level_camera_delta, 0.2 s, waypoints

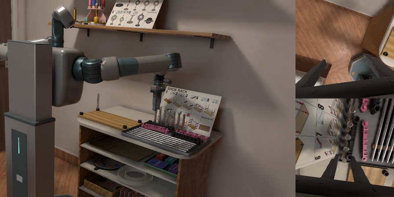R 99 471 1806, 0 100 0, -55 0 -84, 40. L -704 342 2000, 0 100 0, 99 0 -13, 128. Base. Camera 602, 2 22 98, 100 -8 0

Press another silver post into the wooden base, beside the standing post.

R501524500500500500500 B500500500
